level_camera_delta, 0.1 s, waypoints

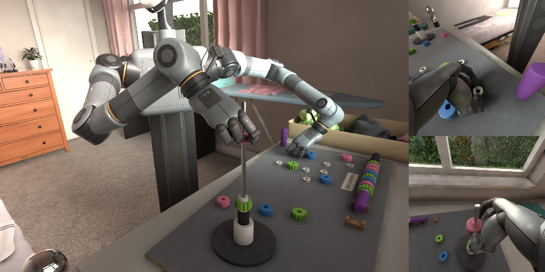R 71 203 523, 40 87 27, 39 11 -92, 19, tips 17 22 108, 26 70 109, 6 45 63, -14 42 56. L 364 475 1031, -18 91 38, 80 -9 59, 8, tips 17 -28 107, 25 -62 109, 6 -44 72, -13 -40 65. Base. Camera 489, -2 34 94, 100 5 0

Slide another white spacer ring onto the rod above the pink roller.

R499570501498500501485t501506498i500493498m500499501r500500500 L500491500500499500492t500497499i500504499m500500497r500500497 B500500500
